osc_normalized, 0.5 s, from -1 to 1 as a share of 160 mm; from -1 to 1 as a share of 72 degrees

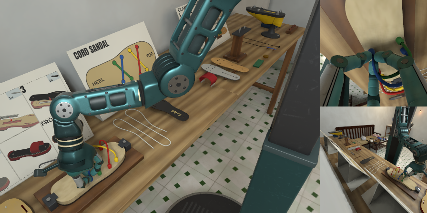R 343 299 72, 10 -23 -97, 49 -83 25, 6, tips 0 -12 152, 9 5 152, -10 6 152. Base. Camera -73 564 669, 42 -67 -62, -85 -52 -1

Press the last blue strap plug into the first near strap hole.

[-0.005, -0.002, 0.003, 0.000, 0.000, 0.000, 0.73, 0.000, 0.000, 0.001, 0.004, 0.000, 0.000, -0.003, 0.004, -0.001, 0.000, 0.000, 0.000]
